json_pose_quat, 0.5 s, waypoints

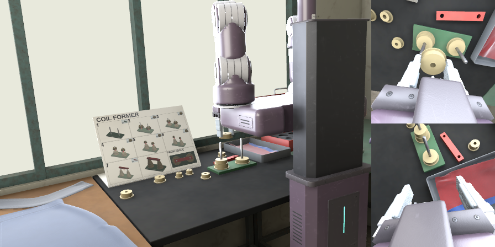R 338 -165 148, 6 68 -73, 99 -11 -2, 93. L 340 60 160, 1 1 -100, 9 -100 -1, 49. Base. Camera -832 747 460, 90 -39 -18, -41 -91 -7
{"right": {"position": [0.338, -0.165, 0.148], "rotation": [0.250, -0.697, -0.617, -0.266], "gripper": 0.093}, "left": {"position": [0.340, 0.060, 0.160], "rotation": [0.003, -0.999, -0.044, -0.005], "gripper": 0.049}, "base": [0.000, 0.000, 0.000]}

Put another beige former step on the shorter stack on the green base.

{"left": {"position": [0.346, -0.022, 0.149], "rotation": [-0.001, -0.999, -0.043, -0.003], "gripper": 0.039}}
